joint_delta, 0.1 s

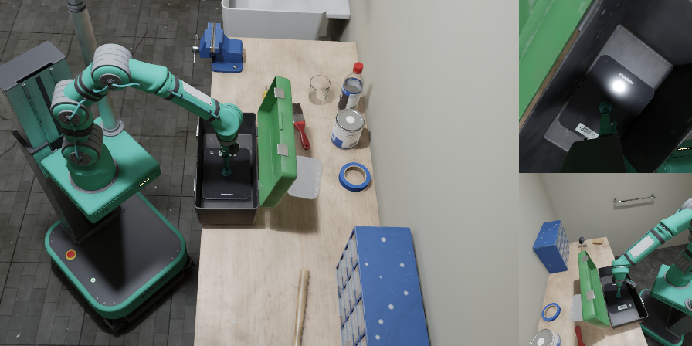R joints -48 4 29 99 -15 56 31, 370 345 23, 0 0 -100, 2 -100 0, 0. Torso joints 540. Camera 1127 -371 1641, -35 42 -84, 70 71 6

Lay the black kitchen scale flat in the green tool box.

R501501504501503490502540
